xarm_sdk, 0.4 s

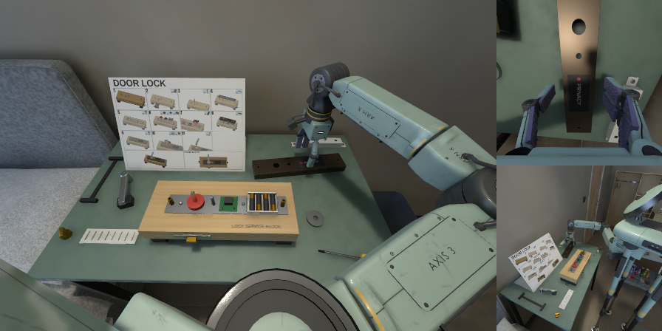R 735 26 73, 0 0 -100, 88 48 0, 80. Base. Head 22 48. Camera 229 29 533, 62 25 -74, 37 -93 0
arm.set_servo_cartesian([735.2, 26.1, 73.1, -180.0, -0.2, 118.5])
arm.set_gripper_position(566)
base.move(0.0, 0.0, 0.0)
head.move(22.0, 48.1)

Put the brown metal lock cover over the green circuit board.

arm.set_servo_cartesian([730.0, 36.2, 62.4, -180.3, -0.1, 118.4])
base.move(-0.1, -0.1, 0.0)
head.move(21.8, 48.0)
